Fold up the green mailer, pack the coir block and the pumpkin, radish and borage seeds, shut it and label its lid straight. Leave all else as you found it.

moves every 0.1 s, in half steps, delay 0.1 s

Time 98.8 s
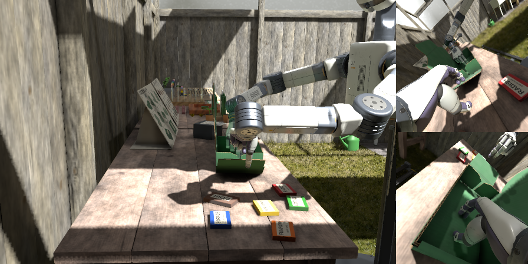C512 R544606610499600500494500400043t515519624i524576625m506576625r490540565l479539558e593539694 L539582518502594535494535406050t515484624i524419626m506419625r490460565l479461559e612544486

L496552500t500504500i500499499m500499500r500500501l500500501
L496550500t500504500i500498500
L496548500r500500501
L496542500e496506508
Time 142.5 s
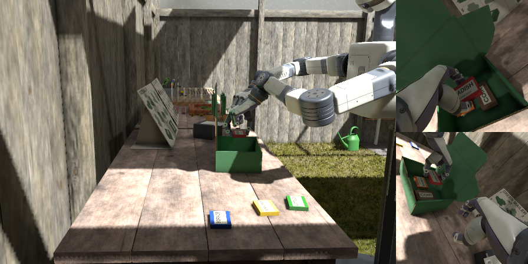C512 R551573660479597485423474442047t515516624i524578625m506578625r490540566l479539559e639520736 L542581606500600500600500493047t515486624i523423625m507423625r490458556l478459551e591543523

L502594512e514538511
L500578502
L500556498
L502542500
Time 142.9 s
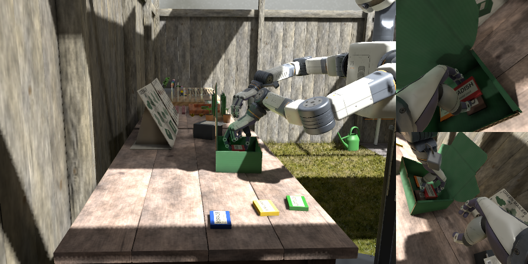C512 R550573659479597485423474442047t515516624i524578625m506578625r490540566l479539559e639520736 L542598609500600500600500493047t515486624i523423625m507423625r490458556l478459551e593550528

L500520500
L500508500
hold
hold
Lt500491499i500505499m499505499r500499500
